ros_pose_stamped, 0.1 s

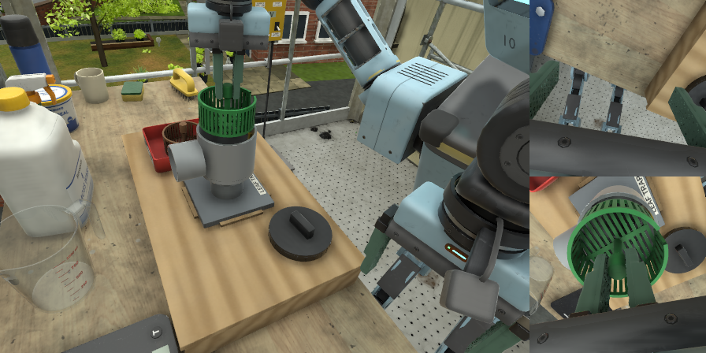R 406 -409 307, 1 0 -100, -87 50 -1, 16. L 432 -20 234, 0 0 -100, 0 -100 0, 110. Base. Camera 679 -16 530, -53 -55 -65, -76 64 8
right_pose: {position: {x: 0.4058, y: -0.4091, z: 0.3069}, orientation: {x: -0.502, y: 0.865, z: -0.004, w: 0.004}}
right_gripper: {position: 0.0164}
left_pose: {position: {x: 0.4316, y: -0.0198, z: 0.2339}, orientation: {x: -1.000, y: 0.000, z: 0.000, w: 0.000}}
left_gripper: {position: 0.1100}
base: {forward: 0.0000, left: 0.0000, turn_left: 0.000}

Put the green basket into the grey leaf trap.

right_pose: {position: {x: 0.4058, y: -0.4091, z: 0.3019}, orientation: {x: -0.502, y: 0.865, z: -0.004, w: 0.004}}
right_gripper: {position: 0.0007}
left_pose: {position: {x: 0.4315, y: -0.0200, z: 0.2339}, orientation: {x: -1.000, y: 0.000, z: 0.000, w: 0.000}}
base: {forward: -0.0001, left: 0.0000, turn_left: 0.000}
